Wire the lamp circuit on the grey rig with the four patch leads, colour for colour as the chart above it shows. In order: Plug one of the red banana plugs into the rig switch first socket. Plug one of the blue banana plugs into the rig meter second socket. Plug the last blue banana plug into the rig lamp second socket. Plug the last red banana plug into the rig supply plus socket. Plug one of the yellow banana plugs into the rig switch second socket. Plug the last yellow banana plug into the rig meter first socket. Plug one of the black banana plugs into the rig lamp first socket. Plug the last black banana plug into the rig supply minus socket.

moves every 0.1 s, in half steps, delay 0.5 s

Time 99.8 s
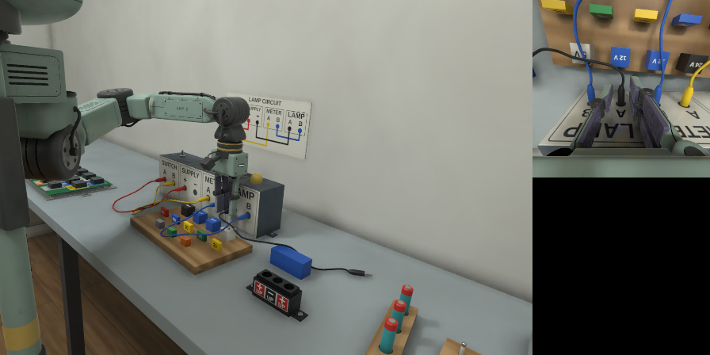C516 R481578456501600501424501564027e397524492

R555450427517532465500
R578460429520536458500e548482495
R595468434521540454500e555486491
R613478446523542456500e565492490
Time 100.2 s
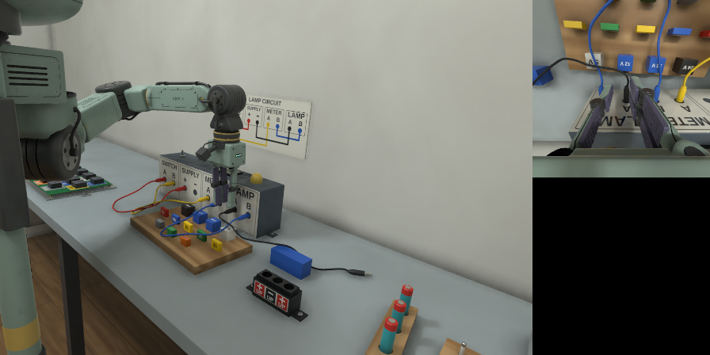C516 R481570451506600503426502568027e398519491

R621488459523540464500e573502488
R628498466521540477500e585506485
R623506469517538489500e588506478
R611516470514534500500e589506472
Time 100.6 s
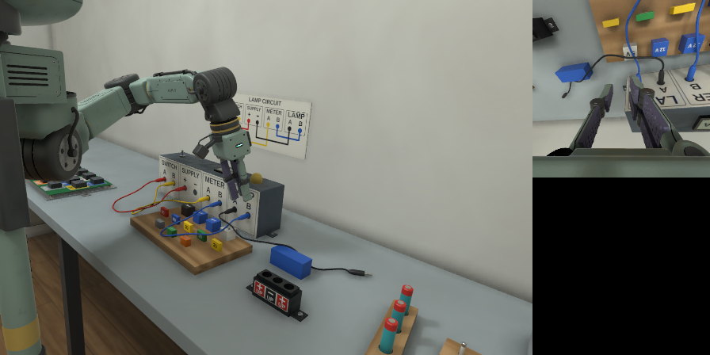C516 R494560436533594512445509583027e405515490

R601524470513532506500e586506468
R588534468511530506500
R578542467509528507500
R566552469509524507500
